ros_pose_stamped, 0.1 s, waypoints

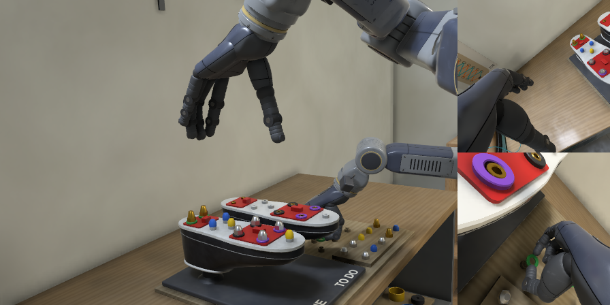R 537 -189 37, 0 -1 -100, 98 20 0, 8, tips 18 30 107, 18 62 108, 7 44 70, -10 40 62, -21 39 56. L 393 266 381, 0 0 -100, -100 0 0, 96, tips 15 12 123, 21 -106 124, 4 -106 125, -13 -107 122, -28 -104 102. Base. Camera 2 747 482, 64 -74 -20, -77 -64 -6
right_pose: {position: {x: 0.5374, y: -0.1895, z: 0.0365}, orientation: {x: 0.631, y: 0.776, z: -0.001, w: 0.003}}
right_gripper: {position: 0.0082}
right_thumb: {thumb_x: 0.0176, thumb_y: 0.0297, thumb_z: 0.1067}
right_index: {index_x: 0.0181, index_y: 0.0624, index_z: 0.1084}
right_middle: {middle_x: 0.0068, middle_y: 0.0436, middle_z: 0.0695}
right_ring: {ring_x: -0.0100, ring_y: 0.0401, ring_z: 0.0618}
right_little: {little_x: -0.0214, little_y: 0.0394, little_z: 0.0561}
left_pose: {position: {x: 0.3927, y: 0.2658, z: 0.3805}, orientation: {x: 0.707, y: -0.707, z: -0.002, w: 0.000}}
left_gripper: {position: 0.0960}
left_thumb: {thumb_x: 0.0151, thumb_y: 0.0120, thumb_z: 0.1231}
left_index: {index_x: 0.0211, index_y: -0.1057, index_z: 0.1242}
left_middle: {middle_x: 0.0040, middle_y: -0.1062, middle_z: 0.1253}
left_ring: {ring_x: -0.0125, ring_y: -0.1069, ring_z: 0.1215}
left_little: {little_x: -0.0281, little_y: -0.1044, little_z: 0.1022}
base: {forward: 0.0000, left: 0.0000, turn_left: 0.000}

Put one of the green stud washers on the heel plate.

right_pose: {position: {x: 0.5682, y: -0.1639, z: 0.1265}, orientation: {x: 0.669, y: 0.743, z: -0.001, w: 0.002}}
right_gripper: {position: 0.0000}
right_thumb: {thumb_x: 0.0174, thumb_y: 0.0323, thumb_z: 0.1053}
right_index: {index_x: 0.0181, index_y: 0.0588, index_z: 0.1060}
right_middle: {middle_x: 0.0068, middle_y: 0.0446, middle_z: 0.0666}
right_ring: {ring_x: -0.0100, ring_y: 0.0410, ring_z: 0.0591}
right_little: {little_x: -0.0214, little_y: 0.0407, little_z: 0.0534}
left_pose: {position: {x: 0.3928, y: 0.2659, z: 0.3805}, orientation: {x: 0.707, y: -0.707, z: -0.001, w: 0.000}}
base: {forward: -0.0006, left: 0.0003, turn_left: 0.000}
